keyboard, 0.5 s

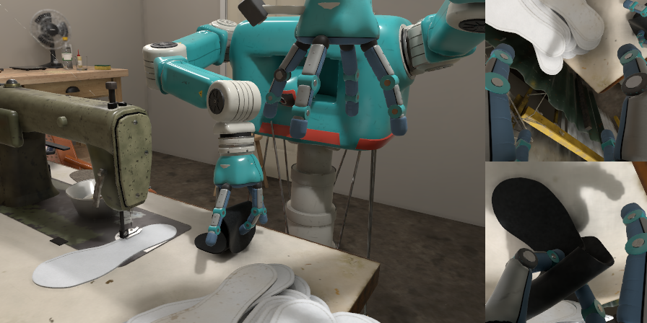R 3 306 613, 7 97 -21, 84 -17 -51, 0, tips 0 -12 122, 76 0 122, 0 2 120, -86 0 117. L 95 78 430, 0 100 0, -83 0 56, 126, tips 0 73 123, 73 0 123, 0 -73 123, -73 0 123. Camera 348, 0 29 96, 100 -2 0

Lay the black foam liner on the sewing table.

R> d43 f6 s27 k5 q1 l9 z126 thumb 0 -78 1 index 18 0 -11 middle 0 92 5 ring -6 0 -5
